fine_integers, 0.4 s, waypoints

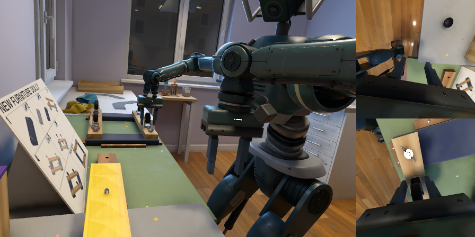R 335 -417 76, 0 0 -100, 100 -1 0, 46. L 314 262 171, 0 0 -100, 99 -15 0, 49. Base. Camera 563 661 370, -32 -92 -23, -95 30 11
33521,-41662,7563,22243,22105,-9,4638,31391,26218,17053,-23791,-20436,-9,4922,0,0,0

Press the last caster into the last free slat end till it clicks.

33418,-40709,16700,22245,22111,-8,4638,31393,26217,17040,-23792,-20434,-10,4922,1,-5,0
